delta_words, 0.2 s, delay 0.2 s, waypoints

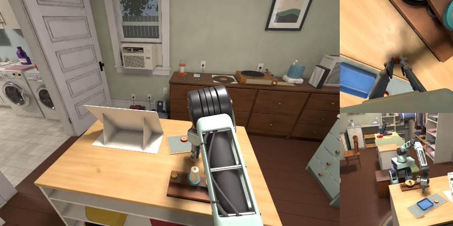R 139 650 611, 0 100 -1, -64 -1 -77, 21. Base. Camera 684, 0 52 85, 100 0 0

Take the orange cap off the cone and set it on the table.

R left 1 down 10 tipaway 0 close 9 B500500500
